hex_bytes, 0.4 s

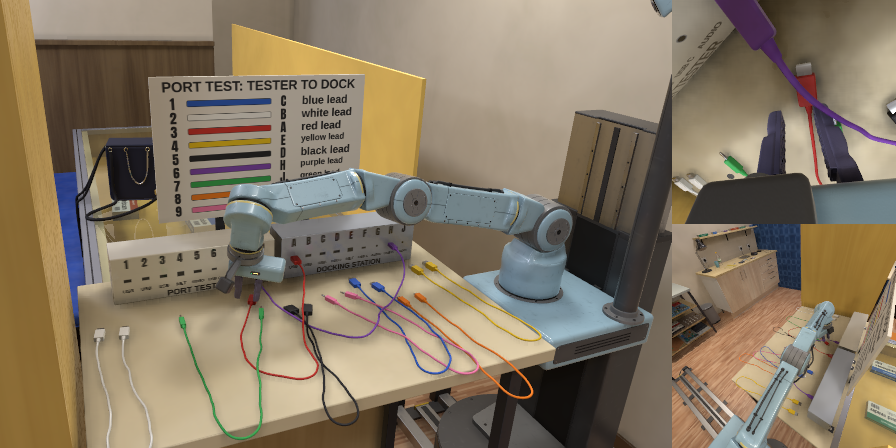R -163 568 1022, -13 98 18, 99 13 -2, 25. Base. Camera 599, 2 38 93, 100 -5 0

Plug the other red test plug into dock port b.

89688387975E85D7FEA6A800800800
